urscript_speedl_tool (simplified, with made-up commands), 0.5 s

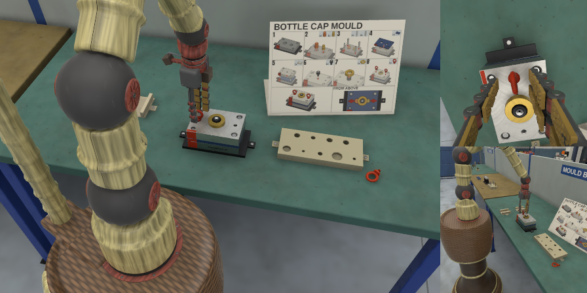R -81 827 883, 0 100 0, 35 0 94, 46. Base. Camera 1807, -1 75 67, 100 2 0

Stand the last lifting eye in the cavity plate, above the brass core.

speedl(in_tool([-0.072, 0.001, -0.108, -0.02, -0.01, -0.17]), a=5)
rq_move(166)
set_base([0.000, 0.000, 0.000])
